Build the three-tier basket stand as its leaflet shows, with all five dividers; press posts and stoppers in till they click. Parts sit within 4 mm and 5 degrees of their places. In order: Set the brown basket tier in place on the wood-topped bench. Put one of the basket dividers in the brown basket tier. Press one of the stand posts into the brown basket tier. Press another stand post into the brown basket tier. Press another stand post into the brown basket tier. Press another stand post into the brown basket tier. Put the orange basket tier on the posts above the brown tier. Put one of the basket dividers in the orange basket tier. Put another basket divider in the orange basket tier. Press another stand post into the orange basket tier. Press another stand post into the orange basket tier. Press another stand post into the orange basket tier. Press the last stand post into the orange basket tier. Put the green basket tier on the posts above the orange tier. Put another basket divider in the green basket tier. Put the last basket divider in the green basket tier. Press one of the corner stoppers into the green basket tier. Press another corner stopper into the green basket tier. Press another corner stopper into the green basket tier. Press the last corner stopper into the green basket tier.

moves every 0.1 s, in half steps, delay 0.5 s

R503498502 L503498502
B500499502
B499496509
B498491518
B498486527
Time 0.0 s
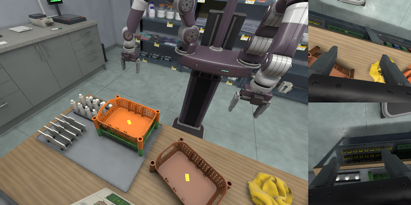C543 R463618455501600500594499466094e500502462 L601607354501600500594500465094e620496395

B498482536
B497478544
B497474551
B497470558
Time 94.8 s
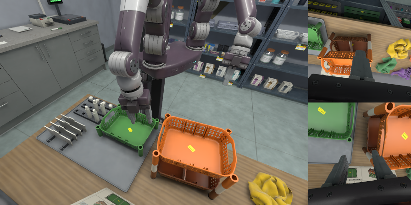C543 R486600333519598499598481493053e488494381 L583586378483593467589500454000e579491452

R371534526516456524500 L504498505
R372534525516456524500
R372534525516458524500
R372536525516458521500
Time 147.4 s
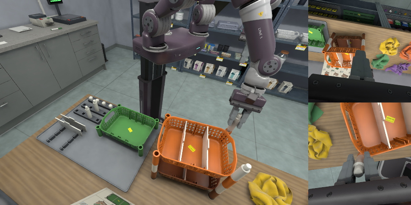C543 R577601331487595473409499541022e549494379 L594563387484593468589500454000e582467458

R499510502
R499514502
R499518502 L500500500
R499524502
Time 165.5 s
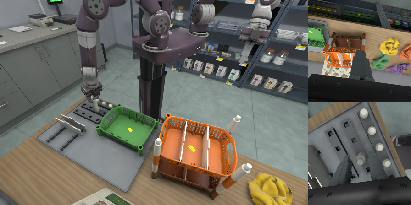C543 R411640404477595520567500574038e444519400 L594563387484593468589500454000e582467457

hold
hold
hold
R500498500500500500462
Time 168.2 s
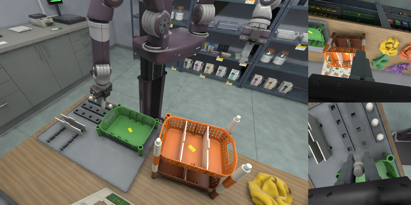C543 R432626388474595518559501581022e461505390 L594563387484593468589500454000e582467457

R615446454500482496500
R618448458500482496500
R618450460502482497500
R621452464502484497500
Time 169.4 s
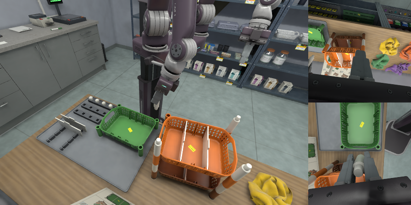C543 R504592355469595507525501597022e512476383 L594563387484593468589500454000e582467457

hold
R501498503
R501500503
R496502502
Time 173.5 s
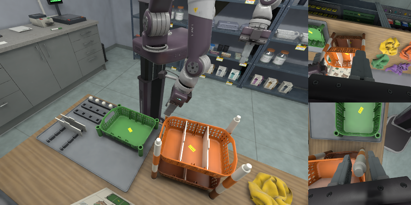C543 R515603353470595507521500598038e520485376 L594563387484593468589500454000e582467457

R416510536503548490500
R417534535503552490500
R422540533501554491516
R427542534499556490500
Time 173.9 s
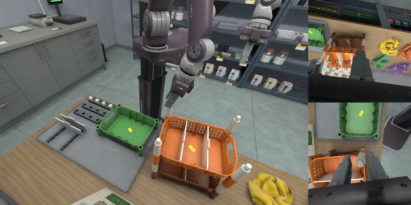C543 R513590353471596507524500597038e516476383 L594563387483593468589500454000e582467457

R430542533499554490500
R431542531498554492500
R432544529495554492500
R433546528495554492500
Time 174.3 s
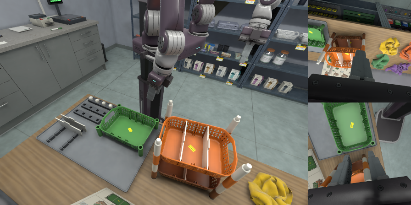C543 R496590360483597517554495584038e504474384 L594563387483593468589500454000e582467457

R433546528495554492500
R431548527492554493500
R428550527491554495500
R425554528491554495500
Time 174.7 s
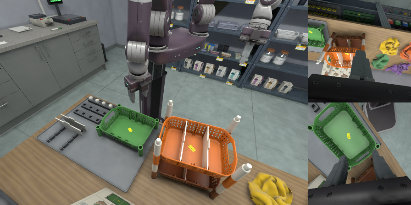C543 R481600367499598520583490555054e489479380 L594563387483593468589500454000e582467457

R423558529490554497500
R419566531492554498500
R415574531491552499500
R424578527491542499500
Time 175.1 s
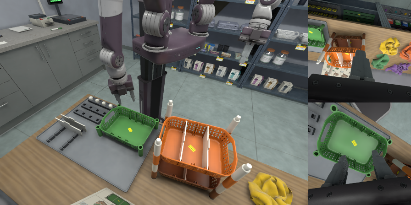C543 R467610372513598513597485518054e470487380 L594563387483593468589500454000e582467457

R443574522495530501500
R466556515496518502500
R484540507
R496520502
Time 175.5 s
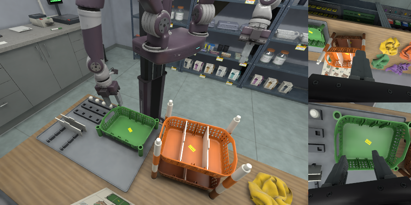C543 R450623377520598500596480480054e452499388 L594563387483593468589500454000e582467457

R502506501
hold
hold
R502508501
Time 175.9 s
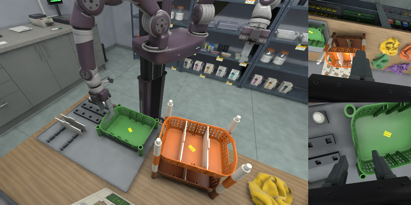C543 R438639382520597491588478459054e441515395 L594563387484593468589500454000e582467457

R504518500
R506534497
R509546496
R511552497
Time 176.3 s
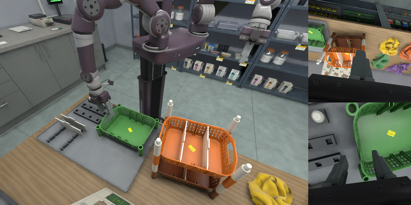C543 R437641382519598491588478458054e441517395 L594563387484593468589500454000e582467457

R511550497
R509538496
R507522500
R504510500
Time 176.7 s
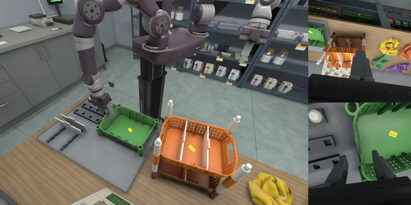C543 R438646381519598491588478459054e441522394 L594563387484593468589500454000e582467457

R502502501
hold
R499498502502500501460
R500498500502500501460
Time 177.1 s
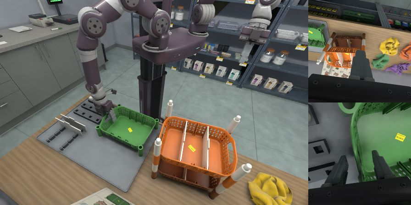C543 R440657380520598491588478458054e441532392 L594563387484593468589500454000e582467457

R502498501500500500460
R502498501498500499476
hold
R501498503
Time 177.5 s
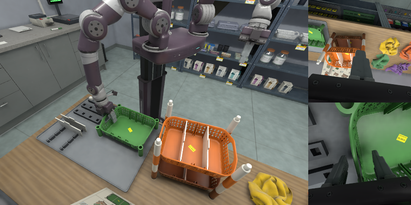C543 R440658380519598491588479458054e441534392 L594563387484593468589500454000e582467457

R502498504500500500500
R502498501
hold
R502498501
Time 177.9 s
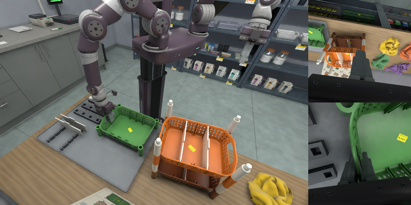C543 R440658380519598491588478458006e441533392 L594563387484593468589500454000e582467457

hold
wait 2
L493498496
L484494488
L470488476
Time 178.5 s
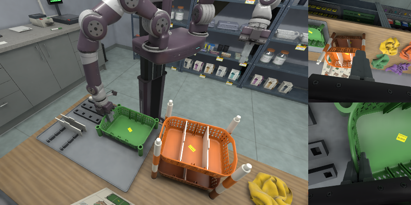C543 R440658380519598491588479458006e441533392 L594563387484593468589500454000e582467457

L454484464
L439480455
L429476447
L424474444
L423474441
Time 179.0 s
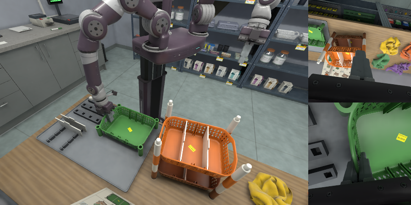C543 R440658380519598491588479458006e441533392 L592563386484593468589500454000e582467457

L425474442
L427474443
L434476450
L445480459
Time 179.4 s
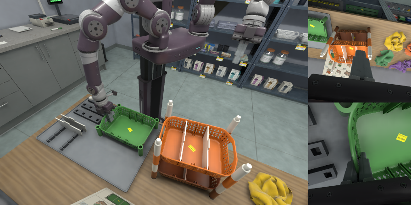C543 R440658380519598491588479458006e441533392 L579559376484594469589500454000e577468452

L463486472
L479492485
L492494493499498502500
hold
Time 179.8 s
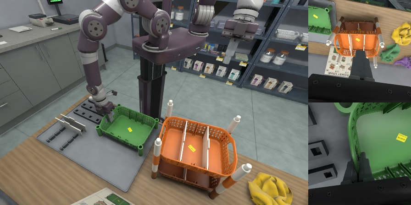C543 R440658380519598491588479458006e441533392 L562553363484594469589499454000e571470445

hold
hold
R502490501 L501500503
R502482501
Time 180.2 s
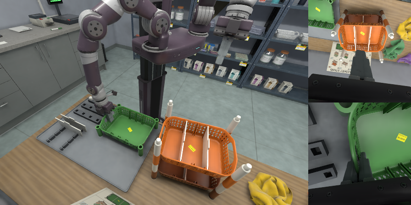C543 R440658380519598491588479458006e441533392 L553551356484594468589500454000e567473440

R502466501
R503450502
R503430502
R503416502
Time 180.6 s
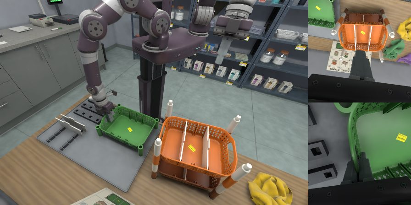C543 R440658380519598491588479458006e441533392 L553550356484593468589500455000e567473440

R503406502
R504398500
R504394500
R504394500
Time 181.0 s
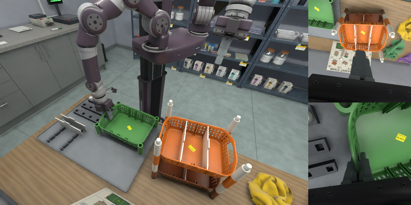C543 R440651380518598491589480458006e442527393 L552550356484593468589500455000e567473440

R505396499
R508396498
R508394498
R509396496
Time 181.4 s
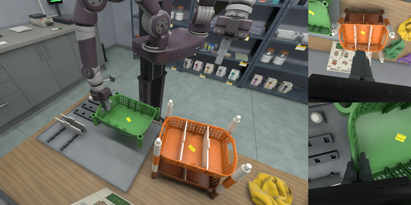C543 R440632380518598491589480459007e446508394 L552550356484593468589500455000e567473440

R512394495
R516396493
R520398489
R529404482499498497500
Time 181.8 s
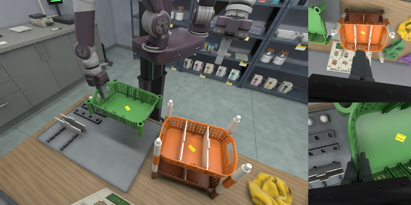C543 R441609380518598491589480458007e454488398 L552550356484593468589500455000e567473440

R550432467499496497500
R571458451499496497500
R583476442499496497500
R588484441499494495500
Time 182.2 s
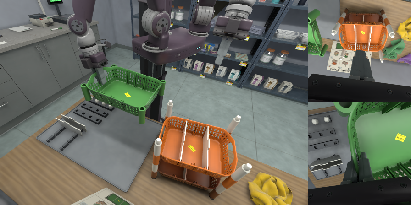C543 R443587378518598491589480458007e467473404 L553550356484593468589500455000e567473440

R588488441499494495500
R588490441499494495500
R588490441496494495500
R587490442496494495500
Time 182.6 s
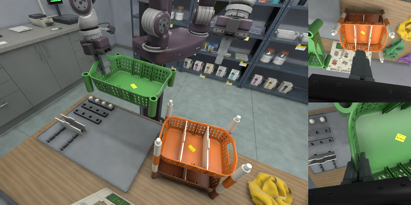C543 R453572371518598492590480460007e480466407 L553550356484593468589500455000e567473440

R587492442499494495500
R588494441499494495500
R588498441496494495500
R586502441496494495500
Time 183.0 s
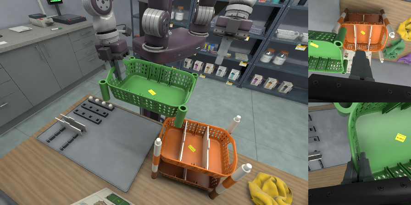C543 R471570358518598493591480463007e487465403 L553551356484593468589500455000e567473440

R580508447499494495500
R571514454
R555522465498498496500
R536528477
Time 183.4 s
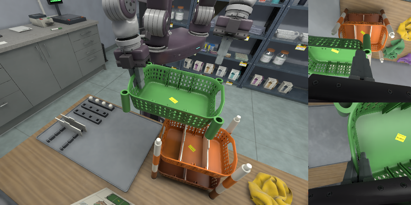C543 R489569345519598494592480467007e492465397 L553550356484593468589500455000e567473440

R518524490
R505516499
hold
R501498503
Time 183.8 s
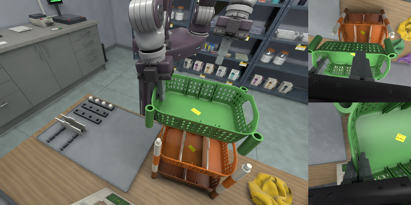C543 R506572333521598494593479471007e498469388 L553551355484593468589500455000e567473440

hold
hold
R503500502
R503504502499500497500
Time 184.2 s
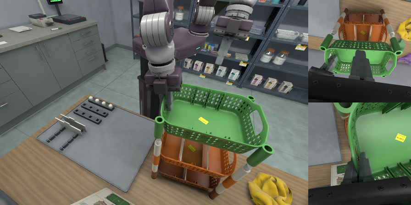C543 R511577329521598494593478471007e499472383 L553551355484593468589500455000e567473440

R503506502
R503508502
R503508502
R503508502
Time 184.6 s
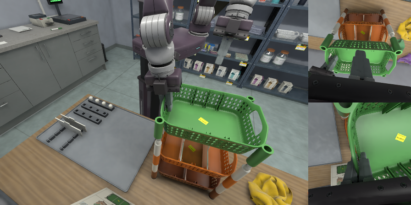C543 R511578329521597494593478471007e499472383 L553551356484593468589500455000e567473440

R502508504498498499500
R501506503
R501506503
R501508503
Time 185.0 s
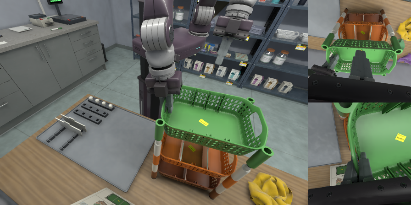C543 R511580329522597494593477471007e499473381 L553551355484593468589500455000e567473440

R501508503
R501508503501500498500
R501508503
R501508503
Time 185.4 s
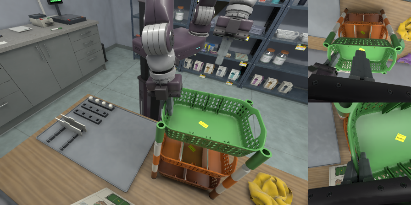C543 R512582329522597493593477472007e500475380 L553551355484593468589500455000e567473440

R501508503
R502508504
R502508504
R501496503
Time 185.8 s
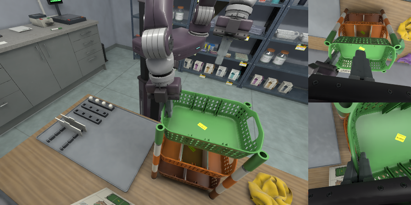C543 R512585329522597494593477472007e500476378 L553551355484593468589500455000e567473440

hold
hold
hold
hold
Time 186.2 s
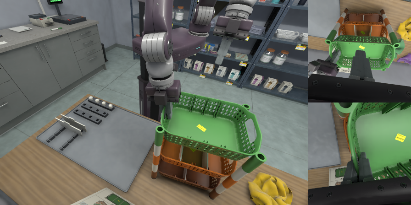C543 R512587329522597494593477472007e500477377 L553550356484593468589500455000e567473440

hold
R502498504500500500540 L507498509
R502496504500500500540 L514498515
R501484503500500500538 L529498526
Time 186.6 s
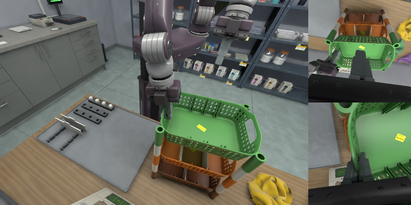C543 R512587328522597494593477472007e500477377 L553551355484593468589500455000e567473440

R501468503 L542498536
R501442505 L554498546
R495420509500498500500 L563498551
R466416515500492500500 L565498555
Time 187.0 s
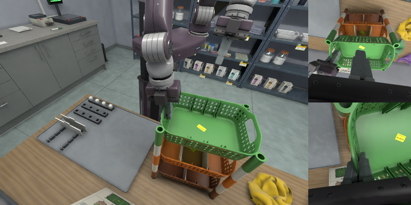C543 R512587328521597494593478472015e500477377 L553551356484593468589500455000e567473440

R431434522500484500500 L565498555
R401478530502474504500 L564498554
R381522537504466509500 L565500552
R374548540506462513500 L566500550
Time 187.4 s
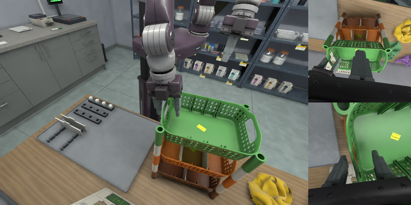C543 R512580328521597494593478472053e500473381 L562551362484593468589500455000e571470446

R374556540510460515464 L565500552
R379558540512460519500 L558498548
R378562542513458521500 L548498540
R378564542515458523500 L534500529
